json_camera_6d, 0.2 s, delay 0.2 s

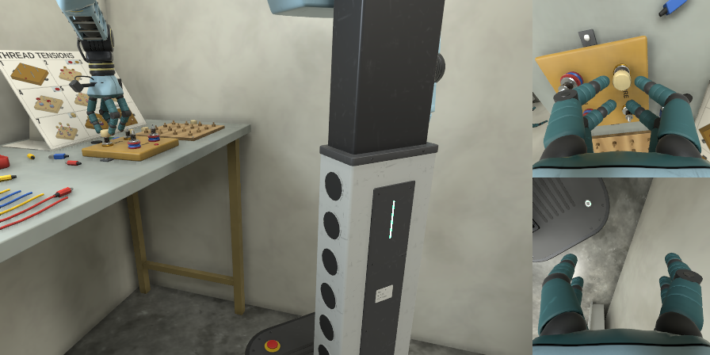R 362 190 1155, -7 86 50, 0 -50 87, 112, tips 19 -66 131, 19 66 131, -19 66 131, -19 -66 131. L -409 -131 951, 2 95 32, -87 -14 46, 32, tips 19 25 131, 19 -23 131, -19 -15 128, -19 14 128. Base. Camera 1076, -1 -95 -31
{"right": {"position": [0.362, 0.190, 1.155], "rotation": [-0.998, -0.063, -0.031, 0.005, -0.501, 0.866], "gripper": 0.112, "thumb": [0.019, -0.066, 0.131], "index": [0.019, 0.066, 0.131], "middle": [-0.019, 0.066, 0.131], "ring": [-0.019, -0.066, 0.131]}, "left": {"position": [-0.409, -0.131, 0.951], "rotation": [-0.485, 0.283, -0.827, -0.874, -0.140, 0.465], "gripper": 0.032, "thumb": [0.019, 0.025, 0.131], "index": [0.019, -0.023, 0.131], "middle": [-0.019, -0.015, 0.128], "ring": [-0.019, 0.014, 0.128]}, "base": [0.000, 0.000, 0.000]}

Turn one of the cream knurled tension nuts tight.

{"right": {"position": [0.362, 0.190, 1.155], "rotation": [-0.998, -0.063, -0.031, 0.005, -0.502, 0.865], "gripper": 0.112, "thumb": [0.019, -0.066, 0.131], "index": [0.019, 0.066, 0.131], "middle": [-0.019, 0.066, 0.131], "ring": [-0.019, -0.066, 0.131]}, "left": {"position": [-0.428, -0.131, 0.950], "rotation": [0.534, 0.260, -0.805, -0.846, 0.179, -0.503], "gripper": 0.033, "thumb": [0.019, 0.025, 0.131], "index": [0.019, -0.025, 0.131], "middle": [-0.019, -0.024, 0.131], "ring": [-0.019, 0.024, 0.131]}, "base": [0.000, 0.000, 0.000]}
